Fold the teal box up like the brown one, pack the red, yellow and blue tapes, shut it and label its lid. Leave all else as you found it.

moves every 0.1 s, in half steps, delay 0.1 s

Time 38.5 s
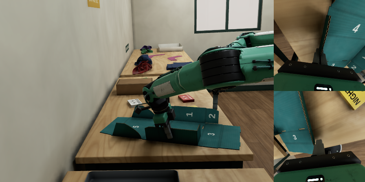C515 R590618561490596472534529590000e657545646 L528622505527595513532478592003e554536421

R474530454513500502500e433514465
R471510459517502504540e431502462
R479500476513502502540e455498475
R491498492504500502540
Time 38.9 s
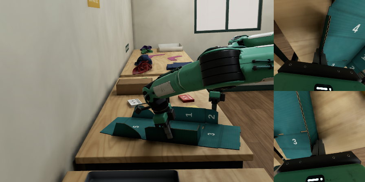C515 R585624553488598481533522592011e644548639 L528622505527595513533478592003e554536421

R499498496500500500540
R498498494498500501540
L508520503
hold
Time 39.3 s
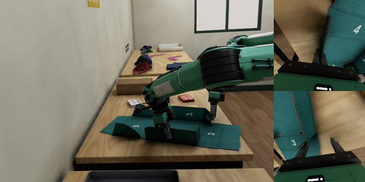C515 R585623552488598482534521592077e642548637 L528622505526596512533479592003e554536421

hold
R496498501500500500500
R471498509506500498500
R445496518510500494485
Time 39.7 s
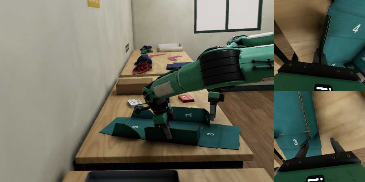C515 R584623552489598483533520592078e641548637 L528622505526596513532479592003e554536421

R432498522515500487500
R435500519520500483500
R459498511514500488500
hold
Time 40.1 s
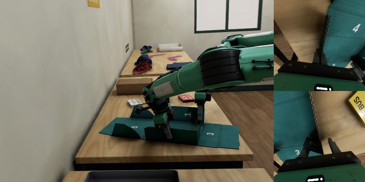C515 R572623556497600493534508594062e631546630 L528622505526596513532478592002e554536421

hold
R501500502501500502460
R500500500500500500460
R502500499500500500466
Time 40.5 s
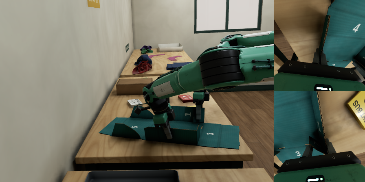C515 R570623557498600495534505594043e629546629 L528622505526596513532478592002e554536421

hold
hold
R500500500
hold
hold
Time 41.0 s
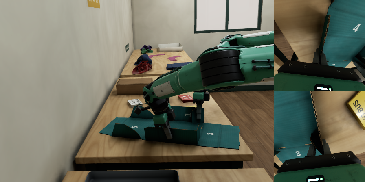C515 R570623557498600495534505594023e629546629 L528622505526596513532478592002e554536421

hold
hold
R500500500500500500515
hold
hold
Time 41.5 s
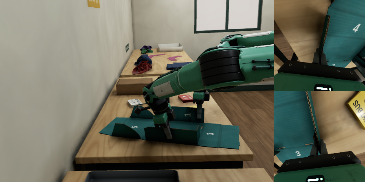C515 R570623557498600495534505594009e629546629 L528622505526596513532478592002e554536421

hold
R496500501500502500515
R472500511498502501500e492496494
R447496521496500501522
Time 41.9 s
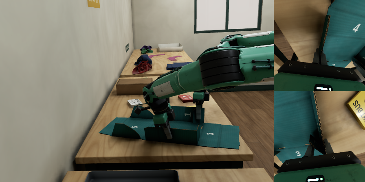C515 R570623557498600495535505594040e629546629 L528622505526596513532478592002e554536421

R444484527494500502500
R455468525494500502510
R482440513498500501500
R508416501503500500500
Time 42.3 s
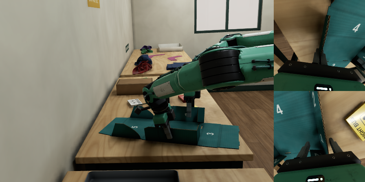C515 R559620562497600491535509593070e628545628 L528622505526596513532478592002e554536421

R528414489506500498500e504452507
R540428479506500498500e500454503 Le499516508
R558456469506500498500
R575482462506500498500
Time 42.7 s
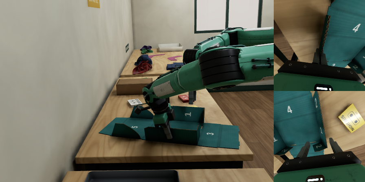C515 R564602560498600494535506594070e629535630 L528622505526596513532478592002e554536421

R583494458
R590502457503500497500
R591506456503500497500e500500500
R589506456503500497500e496496498
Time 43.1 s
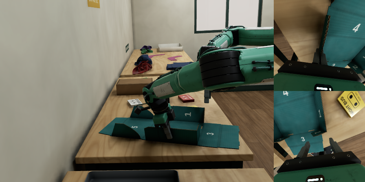C515 R581600552499600497535503594070e631534631 L528622505527595513532478592002e554537421

R587512457
R585522461503500497500
R581536465
R576548469
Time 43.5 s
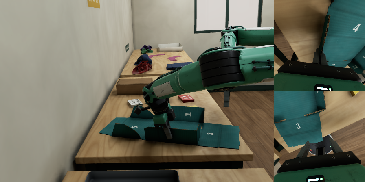C515 R600603543499600500535500594070e629535630 L528622505527595513532478592002e554536421

R573558472
R567558474e490544485
R541538483e492524491
R513512494
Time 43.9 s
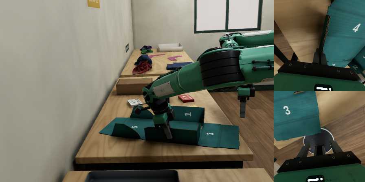C515 R616615536500600500535500594070e627544627 L528622505527595513532478592002e554536421

R502500499
hold
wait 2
R498500501
R496502501
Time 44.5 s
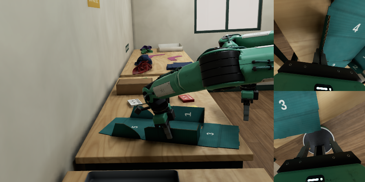C515 R618617536500600500535500594070e626545627 L528622505527595513532478592002e554536421

hold
hold
hold
R498528504500498500500
R495558510500496500500
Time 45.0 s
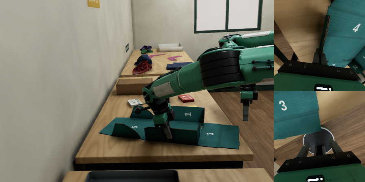C515 R617617536500600500535500594070e627545627 L528622505527595513532478592002e554536421

R493564511
R495552507500498500500
R498540504
R498530501
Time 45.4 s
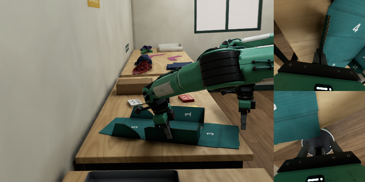C515 R616628537500600500533500594070e629552627 L528622505527595513532478592002e554536421

R496516501
R488504502
R485498505
R485496505e498488504
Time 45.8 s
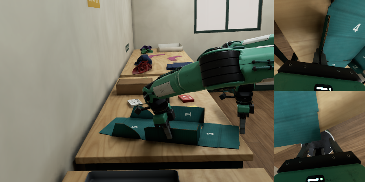C515 R615633538500600500533500594070e629555627 L528622505527595513532478592002e554536421

R485486505e497482503
R487472500
R490466501
R488464502500502503505
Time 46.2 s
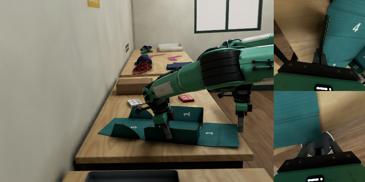C515 R613630539501600500532500595069e629552627 L528622505526596513531479593003e554536421

R484454506495502504500
R478444508488502505511
R470442515484502506500
R464446520481504508514
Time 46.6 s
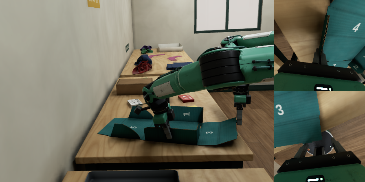C515 R611621540500600496532504595084e632546631 L528622505526596514531478593003e554536421

R461450525478504511500e560470546
R458456528475502511509
R451462529474502509500
R445470528474502509503
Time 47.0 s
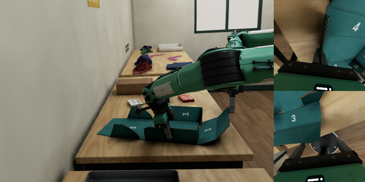C515 R605612544494598482532518593106e644541640 L528622505526596514530478593003e554537421

R444478524478502508500
R444486521481502508500
R445492518482502507500
R445498518482504507500
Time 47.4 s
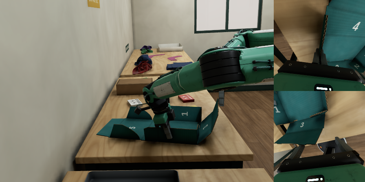C515 R592606550488592463529539587110e653541644 L528622505526596514530478593003e554537421

R441504517482502507500
R439510515483502504500e499518498
R443518517485502505500e492518494 L507518496492504499500
R449522512487502506484e491522492 L506518498487506503500
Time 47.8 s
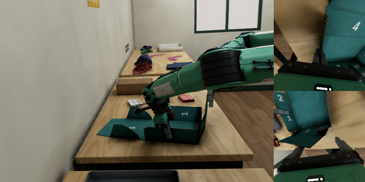C515 R582605552484586452527551582110e655545645 L528622505526596514530478593003e554537421

R459512501488502505500 L507518499486506502500
R466504494488502505474 L506518498487506503500
R469500492490502503500 L507518496487506503500
R472498492491502502495 L507518496486504502500
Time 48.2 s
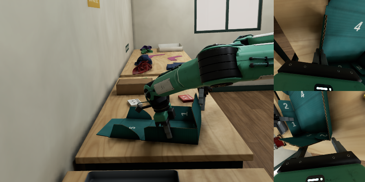C515 R571609554481580443526560575077e653549643 L528622506524597507532486594003e554535425

R475500492493502504500 L509518498484504503500
R476502494494502505500 L509518498487506503500
R482502494 L509518498493506501500
hold
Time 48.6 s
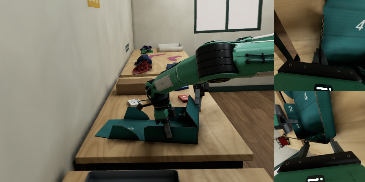C515 R567609554479576438525565572074e652552642 L528622507521598498532495594004e553533429

R494500492498502501500
hold
hold
R499494498496496501507 L507520496497498500500
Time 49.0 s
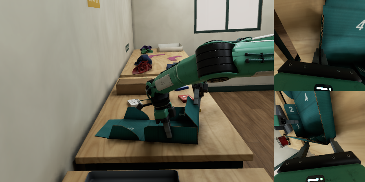C515 R566609554479576438524565572074e652552642 L528622507521598497533496594004e553533430

R503490503494492502516 L506520498497492500500
R505488506493490504500 L503520497499488498500
R508488509491490502508 L502522496499488498500
R499488508491492502500 L502522496499492498500
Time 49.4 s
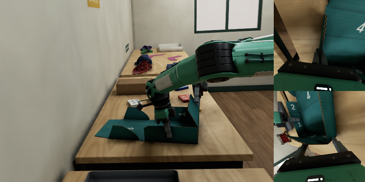C515 R567607554482573434519568571090e653553642 L528622507521598498526496596003e553533430

R490490506491496502500
R483492504491500502500
R479494503493502501495
R479500500
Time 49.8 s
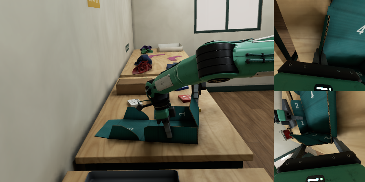C515 R565605556483568429515573567098e654555642 L528622507521598499522496597003e553533429

R476504500500500500492
R477508498502500499500e478498490
R480512498506500498491
R482514497512502498500
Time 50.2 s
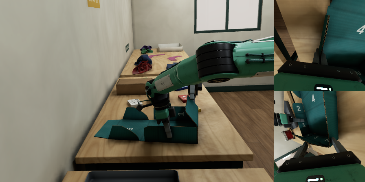C515 R561606557484567428516574566086e651556641 L528622507521598499522496597003e553533430

R483516499516502497494
R486516499517500496500
R489516499520500496495
R489514499522502495500
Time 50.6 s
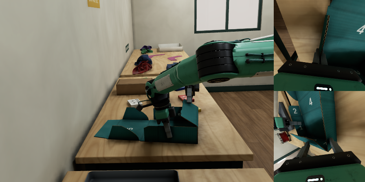C515 R558608557484573434517568571071e646554639 L528622507521598499522496597003e553533430

R492512499520502493500
R494508500513500497500
R496506498
hold
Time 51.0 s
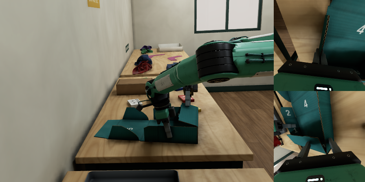C515 R556611557487582445519557580066e641550637 L528622507521598499522496597003e553533430

R499502498502502499500
hold
hold
R483508501513498497496
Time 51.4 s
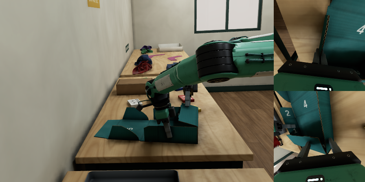C515 R556611557487583445519557580066e641550637 L528622507521598499522497597003e553533430

R468514506526496494492
R465516506532498491500
R475518505533500493497e445466463
R486518502536500493500
